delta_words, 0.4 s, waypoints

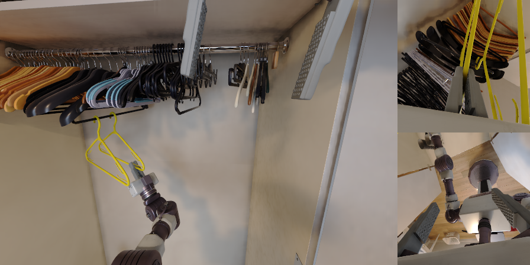R 46 -19 166, -20 98 2, 96 20 -20, 104. L -292 280 631, -55 -73 40, -59 0 -81, 6. Camera 1528, 0 23 97, 100 0 0

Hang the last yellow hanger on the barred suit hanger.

R right 1 tipright 1 L down 3 tipaway 0 close 6
